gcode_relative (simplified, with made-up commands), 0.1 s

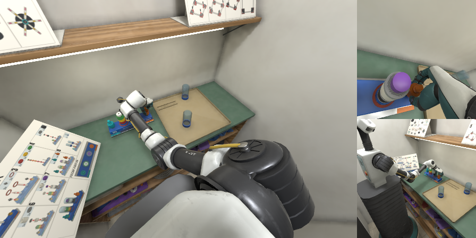R 628 -221 76, 0 1 -100, 76 -65 -1, 27, tips 14 25 124, 24 68 125, 7 67 125, -10 42 57, -22 42 51. Base. Head -38 50. Camera 59 -50 669, 49 -40 -77, -62 -79 1

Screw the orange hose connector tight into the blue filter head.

G91 G1 X0.5 Y-0.4 Z-0.1 A-0.2 B-0.2 C-8.3 S12.3
